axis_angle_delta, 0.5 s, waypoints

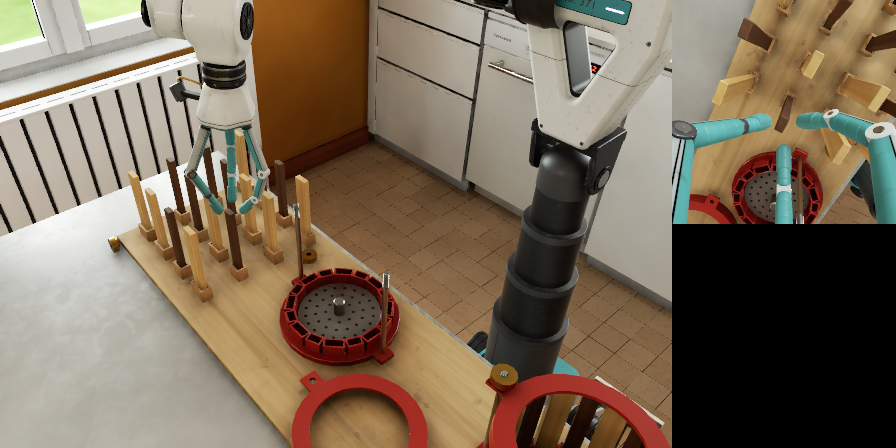R 561 -253 1068, 9 0 -100, -99 6 -9, 29, tips 0 -21 200, 18 10 200, -18 10 199. Base. Camera 906 454 1635, -48 -61 -62, -78 63 -2

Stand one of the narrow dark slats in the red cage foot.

position: -0.1 -0.2 -1.5; rotation: -0.02 -0.04 1.00 3.8; thumb: 0.0 0.0 0.0; index: 0.0 0.0 0.0; middle: 0.1 0.0 0.0
base: 0.0 0.0 0.0
